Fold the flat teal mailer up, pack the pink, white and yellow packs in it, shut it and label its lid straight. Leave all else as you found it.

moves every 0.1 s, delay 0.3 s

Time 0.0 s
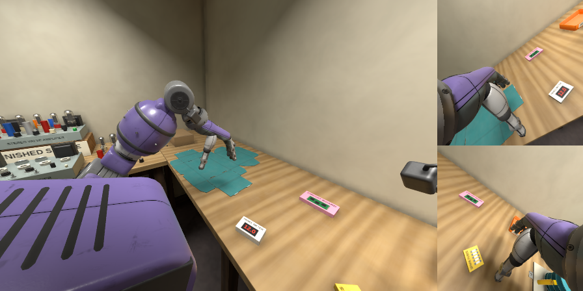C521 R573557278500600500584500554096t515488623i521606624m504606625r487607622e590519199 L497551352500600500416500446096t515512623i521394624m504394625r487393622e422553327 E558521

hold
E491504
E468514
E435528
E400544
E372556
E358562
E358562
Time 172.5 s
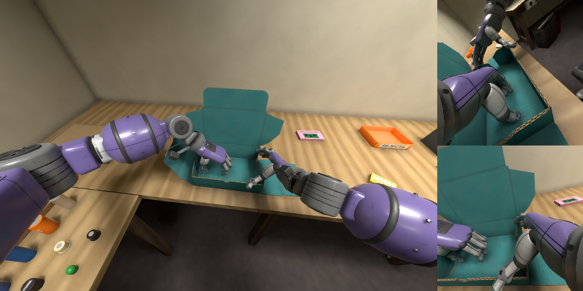C546 R526601322434571526537501593096t519473613i523620613m501626610r488626609e611565245 L494613327501600501400501509046t516484624i521423626m504424625r488423621e412557288 E500546

R502502501t495497498i499502499m502499502r500497503
R502501501500499500500t496494497i499502500m502499503r500496503
R503501501499498500500t498497499i498500501m502497504r500496503
R503501501t499501501i498498502m502495504r500496502
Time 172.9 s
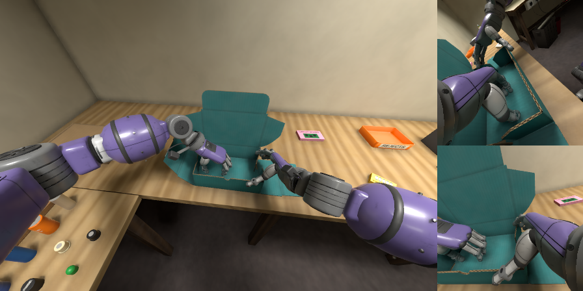C546 R527601321434571525536502593096t518482619i522617615m502624611r488622612e612564245 L494613327501600500400501510045t516484624i521423626m504424625r488423621e412557288 E500546

R503501501498498501500t500505502i498496502m501494503r500497502
R502501501t500506503i498496502m501494503
R503501502498498501500t500506503
R503502502498498501500t500506503i498497502m501495503r500499501
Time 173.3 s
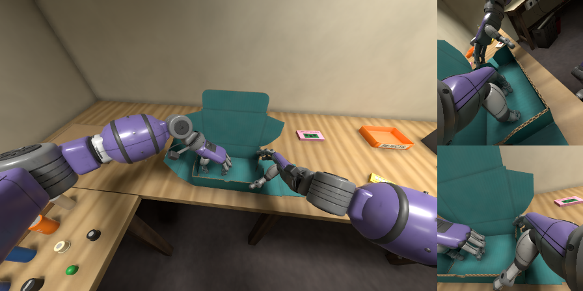C546 R528601321434571523535502594096t515477617i523617616m503624614r488617615e613562244 L494613327501600500400501510046t516484624i521423626m504424625r488423621e412557288 E500546

R503502501498498501500t500507503i498497502m501494503r500499501
R503502501497498501500t500509503i498496502m501494503r500498501
R503501501t499510503i498495502m501493503r500497501
R502501502498499501500t499510502i498495502r500497501
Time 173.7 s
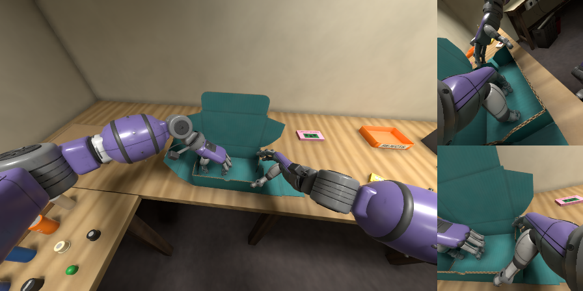C546 R529601321432571521533504594096t516482619i523613619m503621616r488616617e614560244 L494613327501600500400501510045t516484624i521423626m504424625r488423621e412557288 E500546

Rt499509502i497494502m501494502r500498501
Rt500511503i497493503m502494503r500499501
Rt500513503i497493503m502493503r500498502
Rt500515503i498493503m502492504
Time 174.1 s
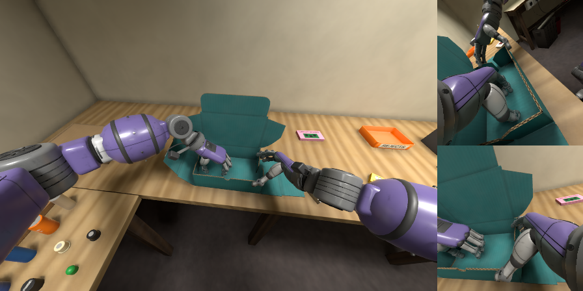C546 R529601320432570519532506595096t516488621i523610620m502617618r488612618e615558243 L494613327501600500400501510045t516484624i521423626m504424625r488423621e412557288 E500546

Rt500517503i498492503m502490504r500497502
Rt500518503i498492502m502490504r500497501 L498511499
Rt500520503i498490503m502487505r500493501 L501498499
Rt499513503i498495502m502490504 L504482499
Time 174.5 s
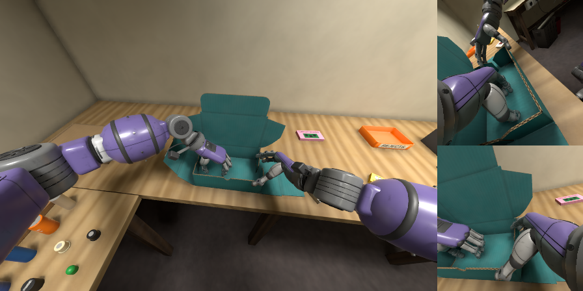C546 R530601320432570519532506595096t516490622i523604623m502616620r488610620e615558243 L494613327501600501400501509045t516484624i521423626m504424625r488423621e412557288 E500546

Rt499505502i498500501r499495501 L504460500t500498500e496480505
Rt500494500i499505499r499508498 L501446500t500503500i500498500m500499500e494472506
Rt500489499i500505499m500499501r500501500 L497441500e493471505
Rt500485496i500509497m500505499r500504499 L493447500499500499500t500504500i500497500m500498500r500499500e492477502
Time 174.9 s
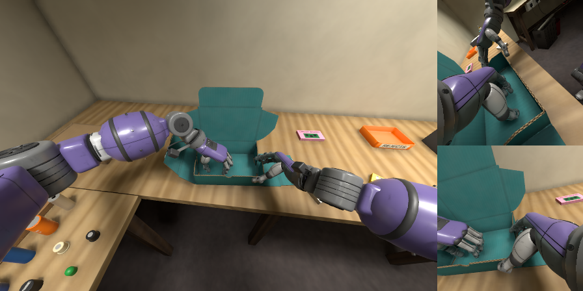C546 R530601320431571518532506595082t515504625i522597626m504604624r488603621e615558243 L495608326501600500400501510040t515480624i521425626m504424625r488423621e412556288 E500546

Rt500486495i500510496m500507498r500504498 L492467501t500503500i500497500m500497500r500498500
Rr500505498 Lr500498500
Rm500503499 L499500500
Lt500501500
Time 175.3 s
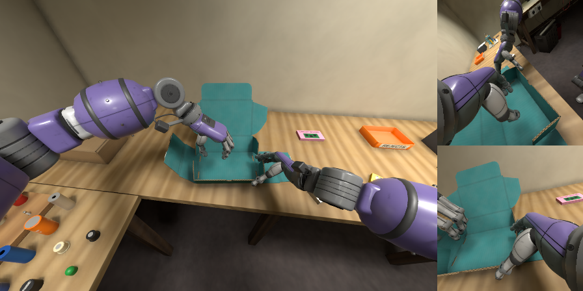C546 R529601320431570518531507595096t515488623i521605624m504607624r487608620e615558243 L493585326502600500400502509046t515484624i521422626m504423625r488422621e409545290 E500546

R500500500 L500500500
hold
hold
R500501499 L502501500
